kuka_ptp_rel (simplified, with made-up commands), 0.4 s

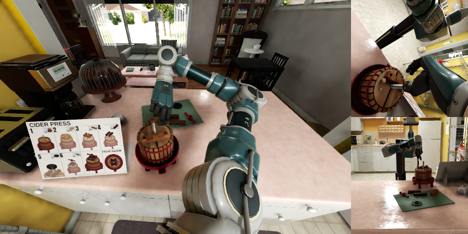R joints 116 96 -96 107 139 -108 -110, 313 -349 277, 24 26 -94, -65 76 4, 34, tips 15 22 124, 23 71 125, 7 71 125, -10 40 65, -22 39 57. Torso joints 768. Base. Head -61 41. Camera 92 -79 590, 37 -65 -66, -87 -49 0

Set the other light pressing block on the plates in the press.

PTP_REL {A1 -1.17, A2 -1.02, A3 1.59, A4 -5.78, A5 -4.03, A6 4.55, A7 9.30}
GRIP(34.3)
SET_little({little_x -0.2, little_y -0.1, little_z 2.2})
